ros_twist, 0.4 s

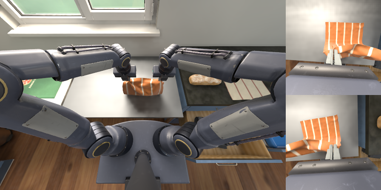R 399 -108 630, 26 0 -97, 0 -100 0, 2. L 399 91 630, 26 0 -97, 0 -100 0, 3. Base. Head 0 62. Camera 36 0 1101, 47 0 -88, 0 -100 0

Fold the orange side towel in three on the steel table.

right_twist: {linear: {x: -0.076, y: -0.001, z: -0.108}, angular: {x: 0.00, y: 0.19, z: 0.01}}
right_gripper: {position: 0.001}
left_twist: {linear: {x: -0.075, y: -0.001, z: -0.108}, angular: {x: -0.02, y: 0.17, z: 0.01}}
left_gripper: {position: 0.001}
cmd_vel: {linear: {x: 0.000, y: 0.000}, angular: {z: 0.000}}
head: {pan: 0.00, tilt: 0.00}
